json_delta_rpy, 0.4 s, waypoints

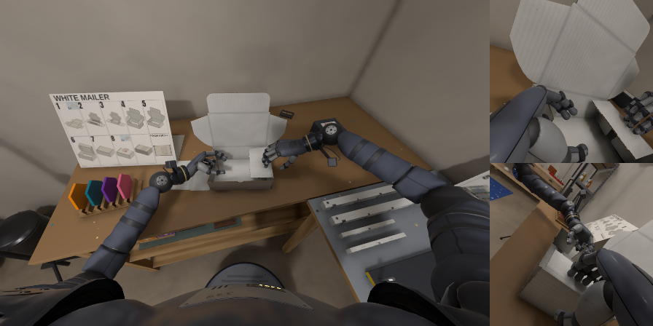R 506 -110 82, -1 38 -93, -6 92 38, 54, tips 15 13 124, 21 81 125, 4 82 125, -12 82 122, -27 84 109. L 514 92 75, 3 -94 -35, -99 1 -10, 46, tips 16 -16 124, 24 -77 125, 7 -77 125, -10 -41 63, -21 -39 58. Base. Head 1 52. Camera 123 0 585, 62 1 -79, 1 -100 0

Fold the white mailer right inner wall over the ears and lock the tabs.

{"right": {"position": {"x": -9.0, "y": 15.3, "z": 3.2}, "rotation": {"roll": 5.9, "pitch": 1.0, "yaw": -1.1}, "grip": 0.55, "thumb": {"thumb_x": 0.1, "thumb_y": -0.1, "thumb_z": 0.0}, "index": {"index_x": 0.0, "index_y": -0.7, "index_z": 0.0}, "middle": {"middle_x": 0.3, "middle_y": -2.6, "middle_z": 2.2}, "ring": {"ring_x": 0.0, "ring_y": -0.2, "ring_z": 0.0}}, "left": {"position": {"x": 0.8, "y": -0.1, "z": -3.8}, "rotation": {"roll": -0.3, "pitch": 0.5, "yaw": -0.1}, "grip": 0.45, "thumb": {"thumb_x": -0.9, "thumb_y": -1.4, "thumb_z": 0.0}, "index": {"index_x": 0.0, "index_y": 1.0, "index_z": 0.0}, "middle": {"middle_x": -1.0, "middle_y": 2.0, "middle_z": 0.0}, "ring": {"ring_x": 0.0, "ring_y": 0.0, "ring_z": 0.5}, "little": {"little_x": 0.4, "little_y": 0.0, "little_z": 0.1}}}
